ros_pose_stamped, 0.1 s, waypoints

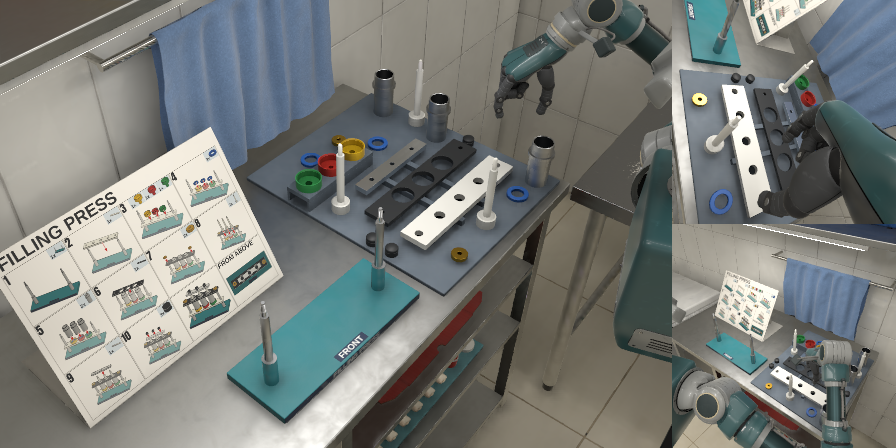R 324 -368 228, 0 0 -100, 87 49 0, 40, tips 15 8 125, 15 83 125, 6 44 74, -10 40 66, -21 39 60. Base. Camera 191 829 1036, 28 -68 -68, -93 -37 -1
pose: {position: {x: 0.3240, y: -0.3680, z: 0.2284}, orientation: {x: 0.507, y: 0.862, z: 0.000, w: 0.001}}
gripper: {position: 0.0405}
thumb: {thumb_x: 0.0153, thumb_y: 0.0079, thumb_z: 0.1246}
index: {index_x: 0.0155, index_y: 0.0832, index_z: 0.1254}
middle: {middle_x: 0.0060, middle_y: 0.0436, middle_z: 0.0744}
ring: {ring_x: -0.0101, ring_y: 0.0403, ring_z: 0.0664}
little: {little_x: -0.0213, little_y: 0.0390, little_z: 0.0596}
base: {forward: 0.0000, left: 0.0000, turn_left: 0.000}

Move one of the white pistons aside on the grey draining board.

pose: {position: {x: 0.3280, y: -0.3560, z: 0.2239}, orientation: {x: 0.438, y: 0.899, z: 0.000, w: 0.000}}
gripper: {position: 0.0261}
thumb: {thumb_x: 0.0153, thumb_y: 0.0179, thumb_z: 0.1246}
index: {index_x: 0.0155, index_y: 0.0712, index_z: 0.1254}
middle: {middle_x: 0.0060, middle_y: 0.0436, middle_z: 0.0742}
ring: {ring_x: -0.0101, ring_y: 0.0404, ring_z: 0.0663}
little: {little_x: -0.0210, little_y: 0.0390, little_z: 0.0595}
